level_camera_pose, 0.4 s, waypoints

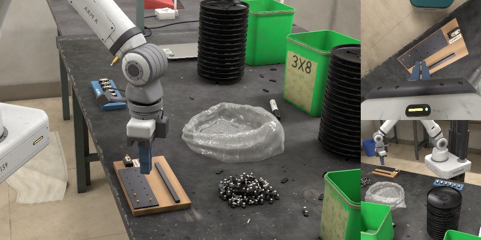R -55 553 970, 1 100 0, 19 0 98, 4. Camera 1385, 1 42 91, 100 -3 0
R486638493501600500519500598004

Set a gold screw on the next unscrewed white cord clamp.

R480631519501600501449499586005
